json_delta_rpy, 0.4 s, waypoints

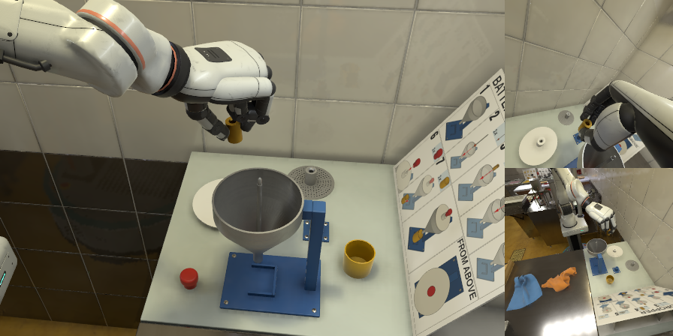R 590 226 1138, 11 24 -96, 80 55 23, 14, tips 21 44 176, 34 79 178, 9 80 177, -14 61 80, -31 59 72. Base. Camera 623 -410 1621, -1 74 -67, 100 0 -1

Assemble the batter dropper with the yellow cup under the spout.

{"arm": {"position": {"x": 31.0, "y": -85.7, "z": 16.8}, "rotation": {"roll": -0.1, "pitch": 0.2, "yaw": 8.2}, "grip": 0.00, "thumb": {"thumb_x": 0.9, "thumb_y": 14.3, "thumb_z": -4.0}, "index": {"index_x": -1.7, "index_y": -7.2, "index_z": -2.7}, "middle": {"middle_x": 0.0, "middle_y": -6.0, "middle_z": -2.0}, "ring": {"ring_x": -0.4, "ring_y": -0.3, "ring_z": 0.1}, "little": {"little_x": 0.8, "little_y": -0.5, "little_z": 0.5}}, "base": {"forward": 0.0, "left": -0.2, "turn_left": 0.0}}
